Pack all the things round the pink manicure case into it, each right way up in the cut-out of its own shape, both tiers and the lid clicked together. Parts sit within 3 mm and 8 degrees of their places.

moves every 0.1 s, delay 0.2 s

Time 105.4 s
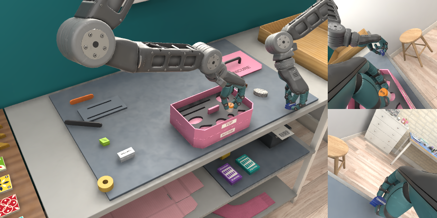C540 R609692483501600501552500414016t515532624i523563625m506563625r489543556e659598539 L551675460502600499413501451013t514468624i524441626m506439625r490457556e456592409

L500505500
hold
hold
L500501500
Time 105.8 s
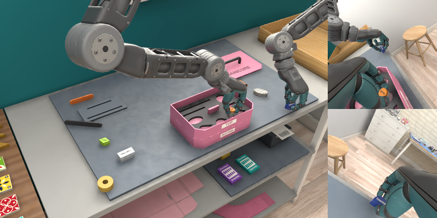C540 R609692483501600501552500414016t515532624i523563625m506563625r489543556e659598539 L552680460502600499415501447013t514468624i524441626m506439625r490457556e460594408

L500502501
L500504501
L500505500
L500506500
L499506500
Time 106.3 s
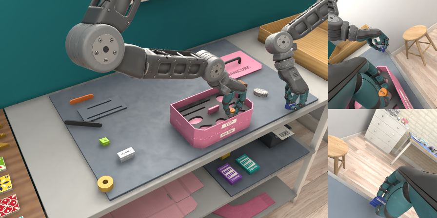C540 R609692483501600501552500414016t515532624i523563625m506563625r489543556e659598539 L552681460502600499415501447013t514468624i524441626m506439625r490457556e460594409

hold
L500501500
hold
hold
